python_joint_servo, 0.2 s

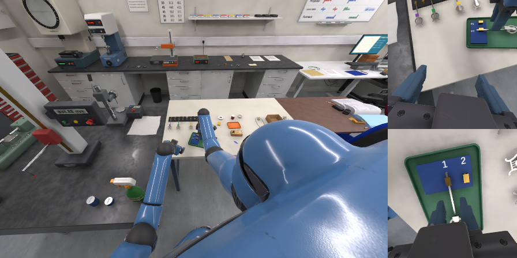R joints 32 38 60 0 -97 -67, 568 -521 49, 1 0 -100, 57 -82 1, 28. L joints -46 32 76 0 -66 -19, 554 -282 140, 47 -49 -74, -85 -48 -22, 94. Torso joints 715. Camera 94 -52 793, 55 -45 -71, -63 -77 0
right.servo_j([0.560, 0.667, 1.040, 0.001, -1.696, -1.161])
right.gripper.move(0.028)
left.servo_j([-0.810, 0.556, 1.334, 0.001, -1.146, -0.329])
left.gripper.move(0.094)
torso.move(0.715)

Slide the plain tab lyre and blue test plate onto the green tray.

right.servo_j([0.561, 0.683, 1.130, 0.002, -1.812, -1.161])
right.gripper.move(0.068)
left.servo_j([-0.810, 0.557, 1.333, 0.001, -1.145, -0.329])
